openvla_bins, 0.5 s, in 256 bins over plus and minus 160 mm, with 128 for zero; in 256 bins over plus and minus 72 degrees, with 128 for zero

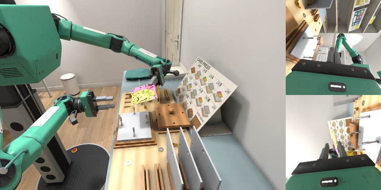R -140 33 664, 100 -9 1, 7 86 51, 30. L 41 -52 757, -44 58 -68, -29 -82 -50, 1. Base. Camera 1360, -7 -86 -51

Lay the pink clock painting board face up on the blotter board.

128 128 128 128 128 128 69 108 146 116 128 119 144 0 128 128 128
